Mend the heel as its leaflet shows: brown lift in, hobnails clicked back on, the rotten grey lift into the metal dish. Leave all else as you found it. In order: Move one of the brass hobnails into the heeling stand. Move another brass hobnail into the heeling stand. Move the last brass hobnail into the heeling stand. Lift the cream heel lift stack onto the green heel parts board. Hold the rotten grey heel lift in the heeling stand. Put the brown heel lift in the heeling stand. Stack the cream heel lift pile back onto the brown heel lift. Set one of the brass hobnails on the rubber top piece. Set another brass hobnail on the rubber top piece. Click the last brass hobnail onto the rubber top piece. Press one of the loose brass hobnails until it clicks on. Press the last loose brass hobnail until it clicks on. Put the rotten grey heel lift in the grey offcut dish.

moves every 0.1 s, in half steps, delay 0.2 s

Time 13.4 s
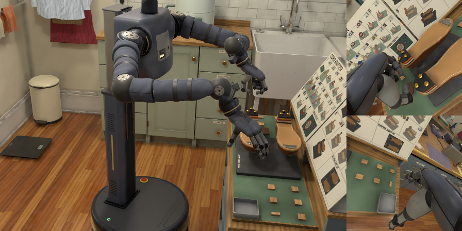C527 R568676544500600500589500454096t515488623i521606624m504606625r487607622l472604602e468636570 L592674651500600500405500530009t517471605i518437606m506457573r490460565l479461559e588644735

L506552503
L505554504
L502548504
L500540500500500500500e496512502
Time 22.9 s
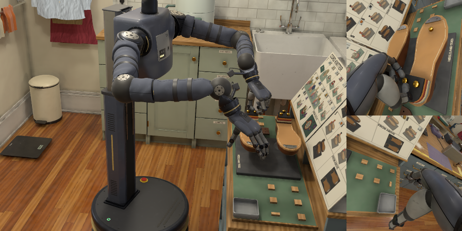C527 R568676544500600500589500454096t515488623i521606624m504606625r487607622l472604602e468636570 L596692644500600500443500582007t517471606i518442608m506456574r490460566l479461560e590643745

Lt500498500i500502499
Lt501491497i501507495m500500498r500500498l500499498
Lt502483493i503514490m500500497r500500497l501500497
Lt502479489i504519486m500500497r500500497l501500497
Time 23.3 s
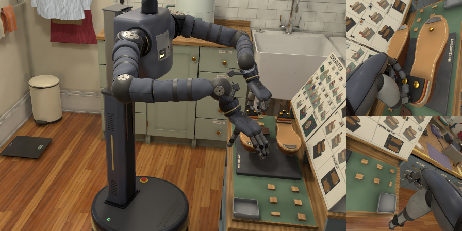C527 R568676544500600500589500454096t515488623i521606624m504606625r487607622l472604602e468636570 L597692644500600500443500582004t518469606i519445608m506456574r490460565l478461560e590643745

Lm500500497r500500497l501499497
L500500500t502478487i505523483m500500497r500500497l501500497
L500496500m500500497r500500497l500500498
L500492500i505523482m500500497r500500497l500500498
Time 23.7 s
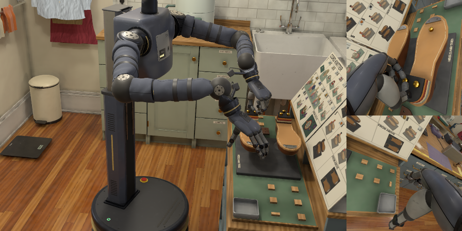C527 R568676544500600500589500454096t515488623i521606624m504606625r487607622l472604602e468636570 L596692644500600500443500582001t518467607i519444609m507456569r490460561l479460555e590643745

L500488500
L500484500t502479485m500500497r500499498l500499498
L500476500
L500468500i506523480m500500497r500499498l500499498
